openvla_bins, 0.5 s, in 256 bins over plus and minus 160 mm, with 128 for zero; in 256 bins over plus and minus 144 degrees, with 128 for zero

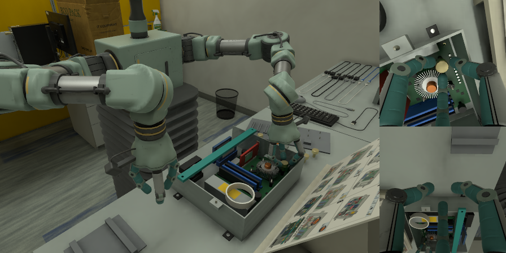R -71 141 550, 2 86 51, -26 -49 83, 32, tips 0 -24 147, 21 12 147, -21 12 147. L 311 110 806, 23 85 47, 78 13 -62, 27, tips 0 21 147, 19 -11 147, -19 -11 147. Base. Camera 587, -2 -86 -51

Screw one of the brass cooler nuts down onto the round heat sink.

128 128 128 128 128 128 58 128 128 128 128 128 128 128 128 128 128 133 131 119 94 109 49 128 128 128 128 128 128 128 128 128 128 128 128
